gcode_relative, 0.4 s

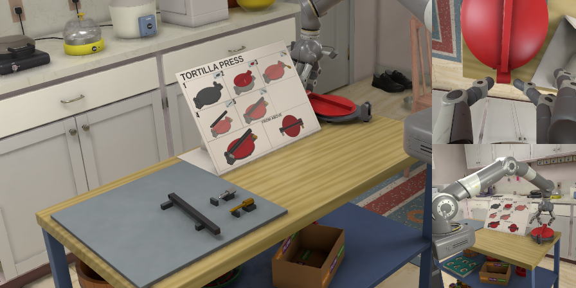R 791 -96 77, 7 9 -99, -32 95 6, 40, tips 0 -33 175, 30 107 170, 0 30 178, -30 107 170. Camera -687 1150 734, 79 -47 -40, -54 -84 -8

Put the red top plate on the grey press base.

G91 G1 X0.2 Y0.0 Z5.9 A0.0 B0.0 C-0.8 S40.9
M100 (thumb) 0.0 1.2 0.8
M100 (index) 0.0 10.1 -7.8
M100 (ring) 0.0 10.1 -7.8
